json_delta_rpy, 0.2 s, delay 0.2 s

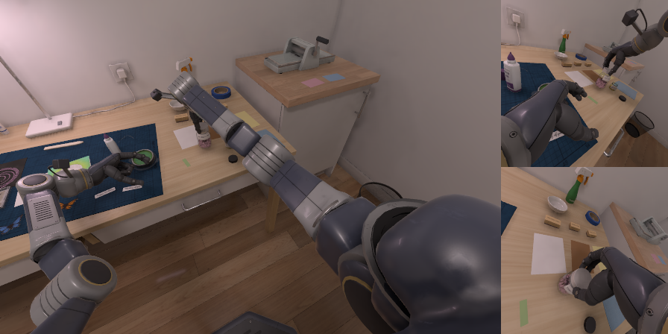R 762 -167 116, 4 0 -100, 85 -52 4, 39, tips 18 19 124, 24 72 125, 6 73 124, -10 43 56, -22 42 51. L 660 72 82, -26 -82 -52, -92 37 -13, 72, tips 15 -3 125, 24 -90 125, 6 -90 125, -10 -40 66, -21 -39 59. Camera 107 -36 566, 61 -32 -73, -46 -89 0

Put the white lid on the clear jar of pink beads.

{"right": {"position": {"x": -18.3, "y": 24.0, "z": 4.3}, "rotation": {"roll": -0.6, "pitch": -1.3, "yaw": 17.6}, "grip": 0.25}}
